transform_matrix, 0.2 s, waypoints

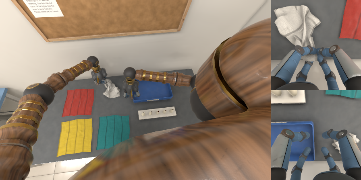R 473 -191 958, 0 0 -100, 92 39 0, 61, tips 0 -40 178, 40 0 179, 0 40 179, -40 0 179. L 722 -16 903, 0 0 -100, -39 92 0, 4, tips 0 12 175, 11 3 175, -2 -12 175, -10 0 174. Base. Head -28 64. Camera 93 -31 1861, 38 -20 -90, -46 -89 0
right matrix: -0.391 0.921 -0.001 0.473 0.921 0.391 -0.002 -0.191 -0.002 -0.002 -1.000 0.958; gripper: 0.061; thumb: 0.000 -0.040 0.178; index: 0.040 0.000 0.179; middle: 0.000 0.040 0.179; ring: -0.040 0.000 0.179
left matrix: -0.919 -0.395 0.000 0.722 -0.394 0.919 -0.004 -0.016 0.001 -0.003 -1.000 0.903; gripper: 0.004; thumb: 0.000 0.012 0.175; index: 0.011 0.003 0.175; middle: -0.002 -0.012 0.175; ring: -0.010 0.000 0.174
base: 0.000 0.000 0.000
head: -0.480 1.119

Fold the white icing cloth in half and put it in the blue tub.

right matrix: -0.391 0.920 -0.001 0.473 0.920 0.391 -0.002 -0.191 -0.002 -0.002 -1.000 0.958
left matrix: -0.919 -0.395 -0.001 0.723 -0.395 0.919 -0.004 -0.016 0.002 -0.003 -1.000 0.902; gripper: 0.000; thumb: 0.000 0.000 0.167; index: -0.009 0.000 0.161; middle: 0.000 0.010 0.161; ring: 0.009 0.000 0.161
